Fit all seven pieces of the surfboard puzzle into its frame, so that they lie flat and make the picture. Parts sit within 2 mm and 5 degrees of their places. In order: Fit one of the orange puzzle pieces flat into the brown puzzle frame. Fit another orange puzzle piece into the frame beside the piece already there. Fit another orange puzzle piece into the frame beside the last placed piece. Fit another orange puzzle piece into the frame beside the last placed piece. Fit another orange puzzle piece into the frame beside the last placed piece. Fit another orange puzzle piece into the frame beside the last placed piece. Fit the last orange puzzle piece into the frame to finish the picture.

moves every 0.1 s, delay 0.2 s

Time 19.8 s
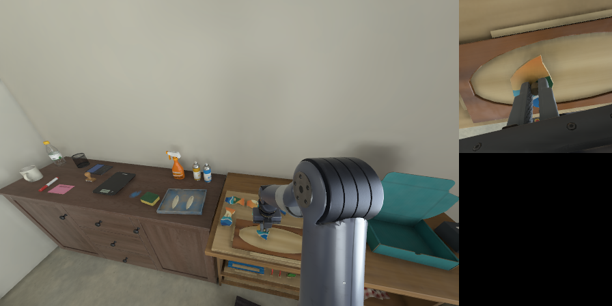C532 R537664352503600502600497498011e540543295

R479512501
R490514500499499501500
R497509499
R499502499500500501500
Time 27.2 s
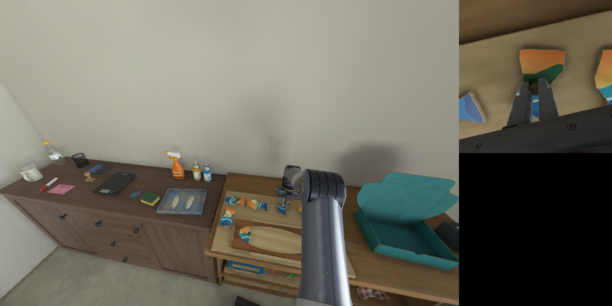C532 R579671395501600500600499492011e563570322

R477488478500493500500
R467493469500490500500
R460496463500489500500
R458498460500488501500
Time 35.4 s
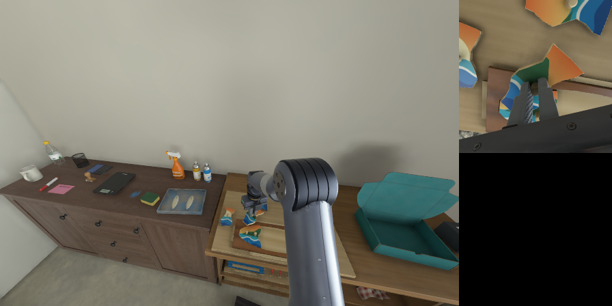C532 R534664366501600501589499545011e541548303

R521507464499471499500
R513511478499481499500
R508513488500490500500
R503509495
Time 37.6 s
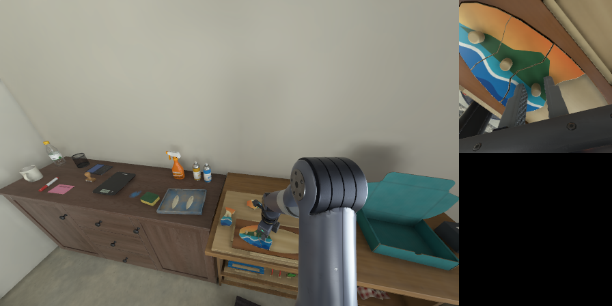C532 R544673350500600500560500580029e545546300

R500484500
R500479503
R500481509
R499487521500501500500
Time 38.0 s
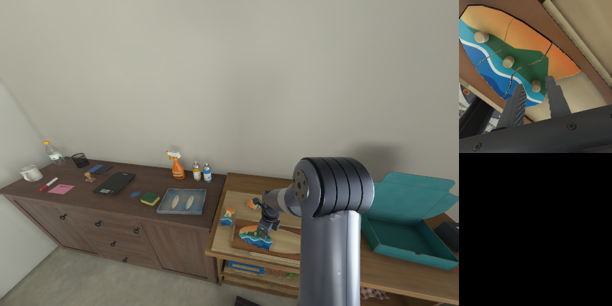C532 R544668351500600501560499580029e545544297

R498493535500502500500
R498497546500502500500
R497499552500502500500
R497500553500502500500
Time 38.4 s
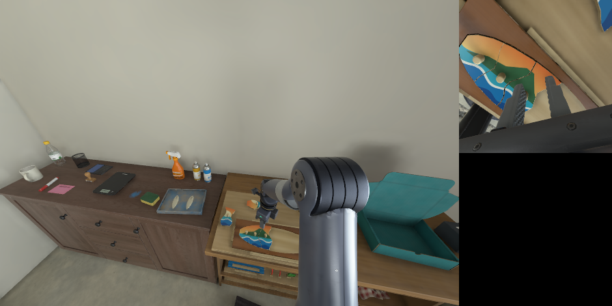C532 R543664365501600500562499579029e545548303

R497500553500502500500
R497501548501502500500
R498503540501502500500
R499505530
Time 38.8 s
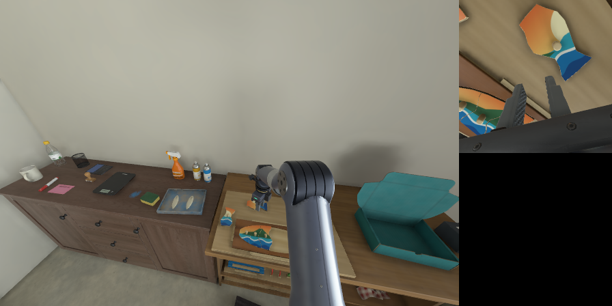C532 R542664385501600499564500577029e544557313

R499507517
R500506506
hold
R501500500
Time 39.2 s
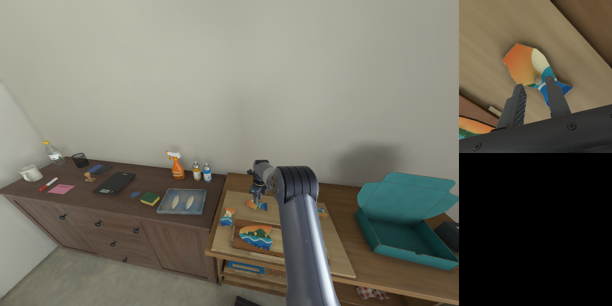C532 R541667396501600500565500576029e544567322

hold
hold
R502506499
R504512499
R503514499
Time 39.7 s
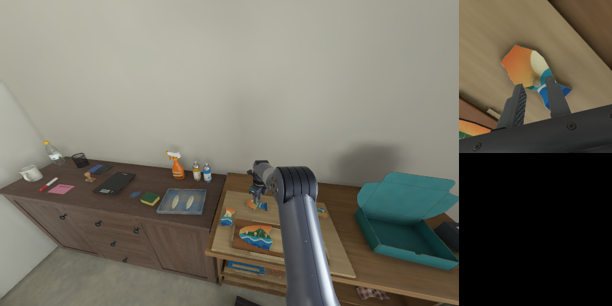C532 R541668397501600500565499576029e544568323

R501510498
R500506498
R500503499
hold
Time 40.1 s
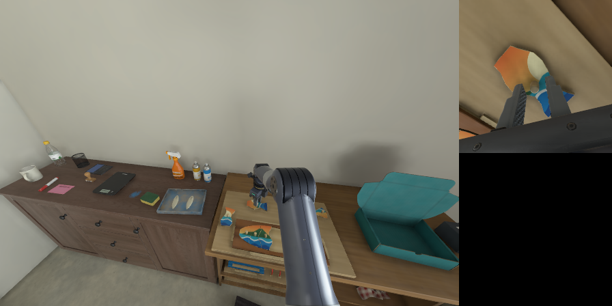C532 R542673397501600500565499576029e544570324

R501500499
R501499499500500500471
hold
hold
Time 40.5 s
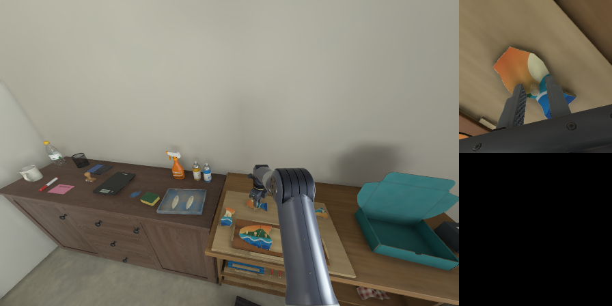C532 R542674397501600500565499576028e544571325

hold
hold
hold
hold
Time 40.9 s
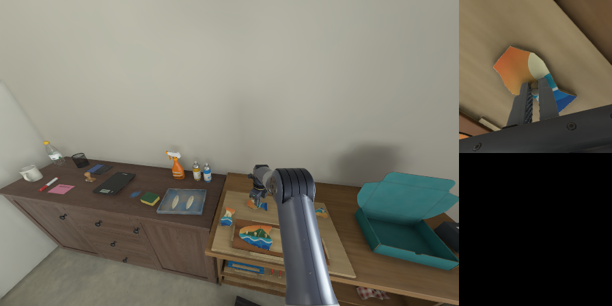C532 R542674397501600500565499576011e544571325

hold
R500487499
R501477498500501500500
R502476493500506500500
R504481486500512500500
R508488475500522501500
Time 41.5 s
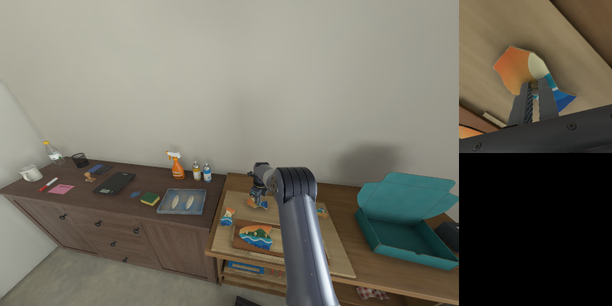C532 R542668396501600500566499575011e544567322

R511493465500532501500
R513497458500538500500
R514498454499541500500
R514499454499541500500
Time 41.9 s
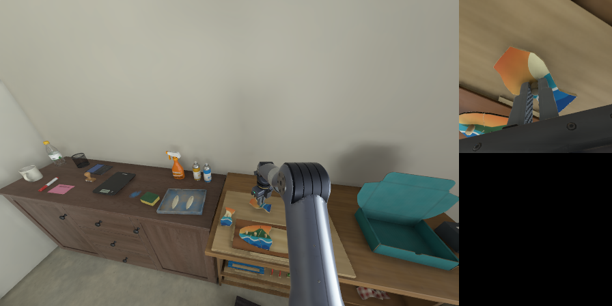C532 R545664384500600500590499544011e546556312

R513499454499542500500
R513499455499542500500
R513500455499541500500
R512504460500536500500
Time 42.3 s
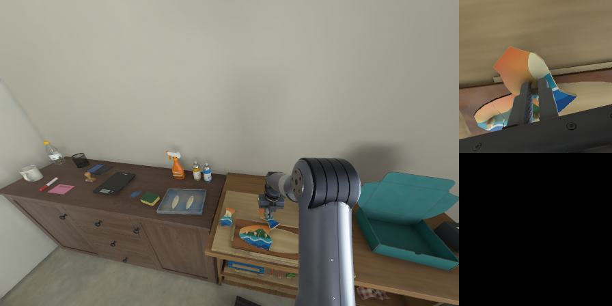C532 R551664367501600500600499491011e548549304

R509508468500529500500
R506511480499518500500
R503512490499509500500
R502509496
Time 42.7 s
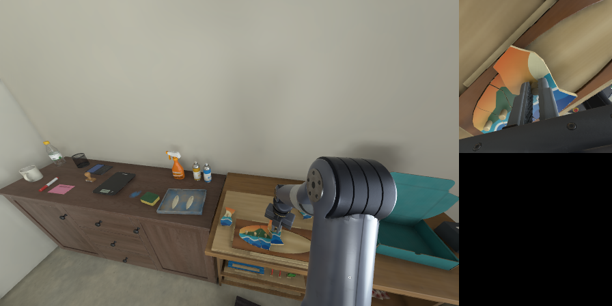C532 R556666351500600500581500441011e551543296

R501503499
hold
R500499499501500500500
hold
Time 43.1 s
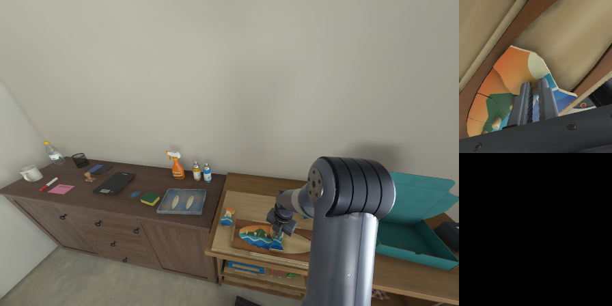C532 R557669348500600499575499434011e551544297

hold
R500501500
R500503500
R500504499
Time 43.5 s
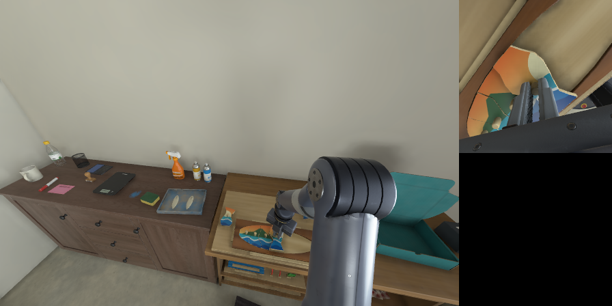C532 R556669348500600500575500434011e551544297

R500505499
R500507499
R499507499
hold
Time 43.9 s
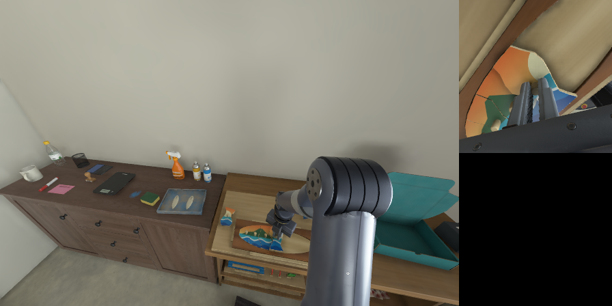C532 R556672348500600500575500434011e552545299

hold
hold
R501500500500500500518
hold
hold
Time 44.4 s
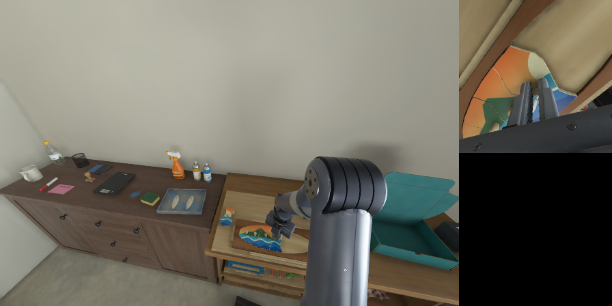C532 R556673348500600500575499434011e551546299

hold
hold
hold
R500494499
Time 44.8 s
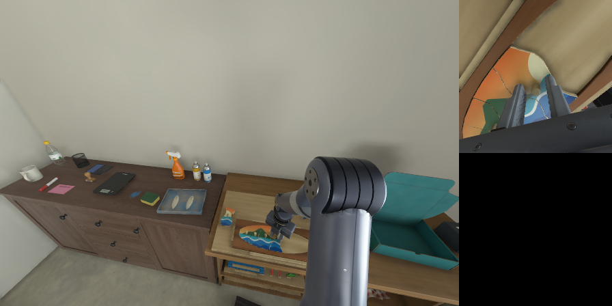C532 R556673348500600499575499434029e551546300

R500484499
R496479501
R491482504
R480488510500499500500
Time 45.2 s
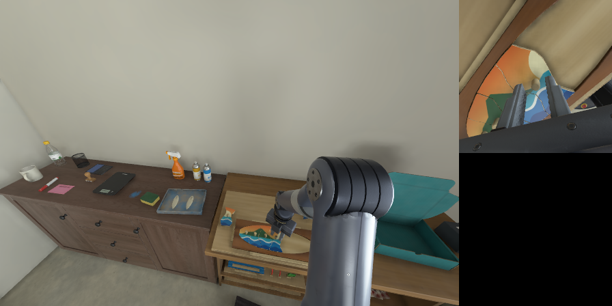C532 R556669348500600500575499434029e551544297

R466493518500498500500
R456497523500497500500
R450499525500497500500
R449499526500497501500
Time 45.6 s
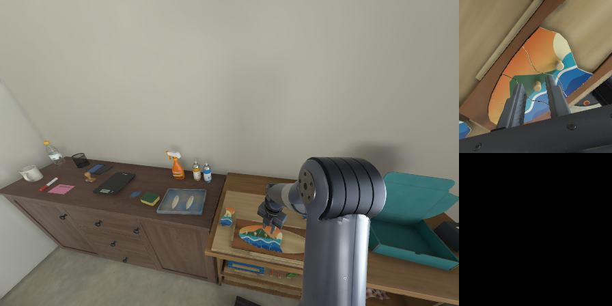C532 R545664354501600500577499436029e547543296

R449499526500497501500
R450500526500497501500
R450500526500497500500
R453501524500497500500
